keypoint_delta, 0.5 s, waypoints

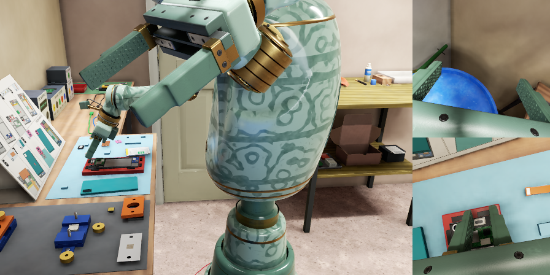R -369 485 1073, -50 87 -7, -12 0 99, 24. L -76 80 312, -72 50 -49, -57 -2 82, 110. Base. Camera 531, 0 37 93, 100 -1 0

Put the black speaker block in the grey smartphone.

R435505610501499491499499513 L500500500
